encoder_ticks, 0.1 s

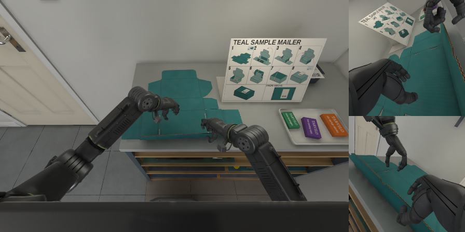R joints -11 28 -13 127 35 -59 10, 398 -123 86, 4 33 -94, 93 35 16, 17, tips 14 19 90, 14 60 91, 5 37 61, -9 34 54, -18 33 50. L joints 28 20 -42 97 43 -66 -10, 493 13 74, -2 -7 -100, -60 80 -4, 35, tips 13 -15 105, 17 -63 105, 3 -63 105, -10 -63 102, -23 -65 92. Torso joints 849. Base. Head 0 57. Camera 124 -1 646, 54 0 -84, 0 -100 0
1921,2363,1897,3496,2441,1376,2165,17,14,19,90,14,60,91,5,37,61,-9,34,54,-18,33,50,2362,2278,1569,3157,2540,1301,1939,35,13,-15,105,17,-63,105,3,-63,105,-10,-63,102,-23,-65,92,849,0,0,2048,2047,2700

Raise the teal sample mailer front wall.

1912,2361,1915,3490,2478,1378,2184,14,14,20,90,14,57,91,5,37,63,-9,34,56,-18,33,51,2225,2327,1657,3378,2452,1268,2182,35,12,-16,105,17,-64,105,3,-63,105,-10,-63,102,-23,-65,92,850,0,0,2048,2048,2700
